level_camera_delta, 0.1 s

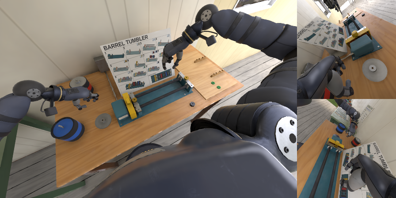R 108 346 405, 0 100 0, -99 0 -16, 17, tips 15 24 125, 16 69 126, 7 43 74, -9 40 66, -21 39 59. L -310 467 254, 0 100 -1, -76 -1 -65, 22, tips 17 -21 107, 17 -72 107, 7 -44 74, -10 -40 66, -21 -40 59. Base. Camera 1387, 0 85 52, 100 0 0

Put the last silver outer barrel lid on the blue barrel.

R500500500500500500501t500499500i500500500m500500500r500500500l500500499 L529522463500500500499t500500499i500500500m500500500r500500500l500500500 B500500500
